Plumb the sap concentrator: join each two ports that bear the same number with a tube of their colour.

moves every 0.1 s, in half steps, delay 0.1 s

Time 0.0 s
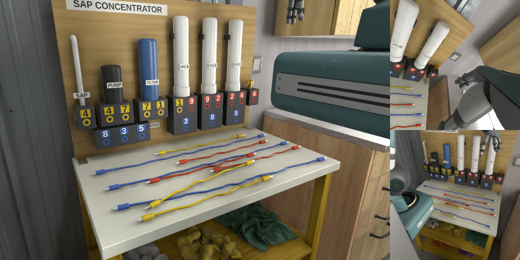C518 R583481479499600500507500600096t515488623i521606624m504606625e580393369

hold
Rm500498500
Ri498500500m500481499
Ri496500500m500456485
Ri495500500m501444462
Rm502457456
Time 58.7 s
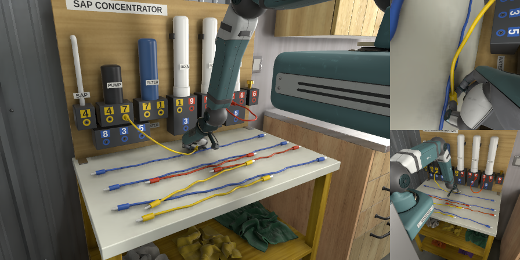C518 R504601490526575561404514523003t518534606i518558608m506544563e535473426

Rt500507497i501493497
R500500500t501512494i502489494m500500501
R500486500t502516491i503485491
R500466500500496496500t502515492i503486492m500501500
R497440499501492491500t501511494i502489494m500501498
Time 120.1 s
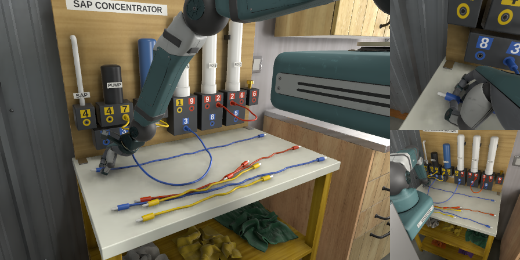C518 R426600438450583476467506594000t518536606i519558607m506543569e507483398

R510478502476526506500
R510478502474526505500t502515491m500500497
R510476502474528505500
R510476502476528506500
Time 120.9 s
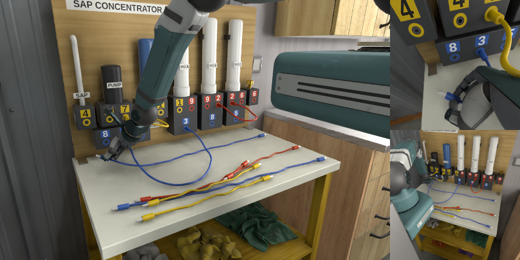C518 R429589439432568473506541591000t518536606i518558607m506544563e508470399

R508476503478528505500
R509476505478528505500
R509478507477530503500
R506478508479530502500
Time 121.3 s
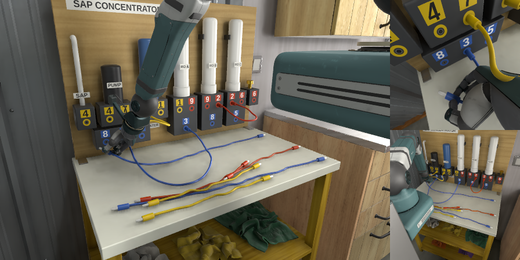C518 R431584440424562479523556580000t518536606i518558607m506544563e508465399

R505480511479530502500
R500488515479530502500
R495498519479530502500
R491506519482530503500
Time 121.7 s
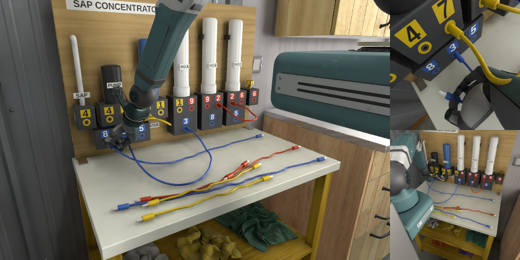C518 R431581443420558486536566565000t518536606i518558607m506544563e509463399

R490512517481530501500
R487514516481532501500
R487512514481532501500
R487512510483528501500
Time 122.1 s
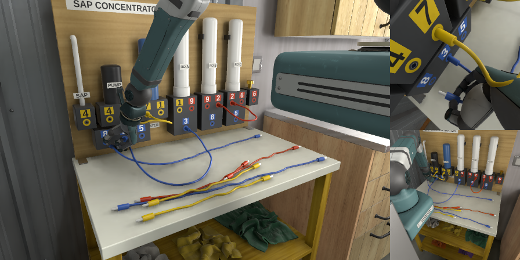C518 R429583449416555499550576542000t518536606i518558607m506544563e509469400

R488510507487522501500
R488508503492514501500
R488506498494508500500
R491504495
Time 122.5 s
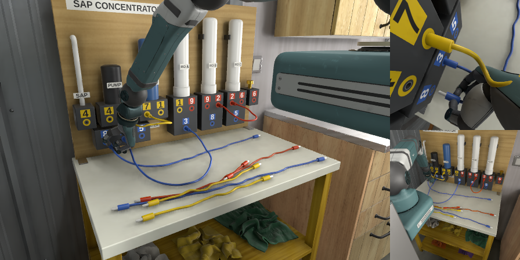C518 R428585451416555506554579531000t518536606i518558607m506544563e509473400

hold
hold
hold
R484502494
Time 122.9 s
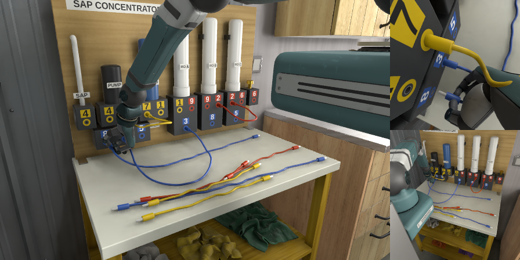C518 R428585452417555507554579530000t518536606i518558607m506544563e509473400

R477502497500500500500
R477502501
R484502503
R486498504
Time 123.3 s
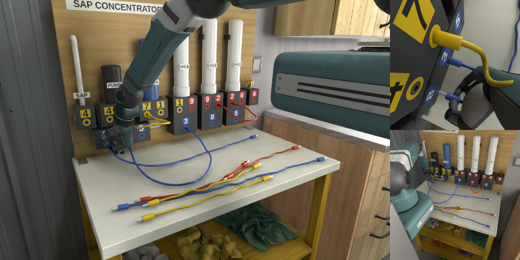C518 R425586453417555507554579529000t518536606i518558607m506544563e508476400

R487496505500500500500
R491494504
R493490503
R491494504
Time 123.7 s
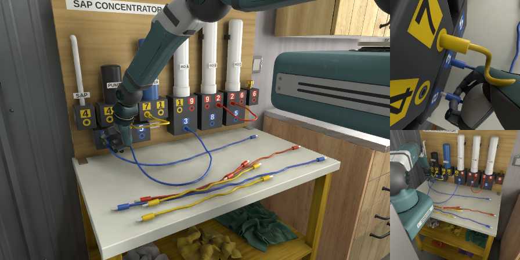C518 R425585455417555508555579528000t517536606i518558607m506544563e509477401

R486498504
R483498501
R480496500
R483494501
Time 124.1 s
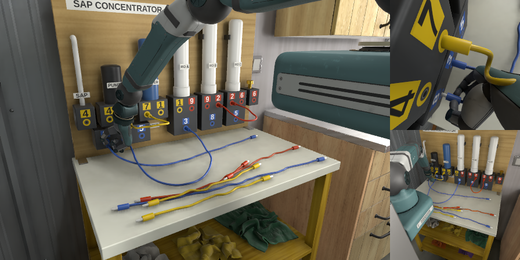C518 R424585455417555508555579528000t517536606i518558607m506544563e509479401

R487494501
hold
hold
hold
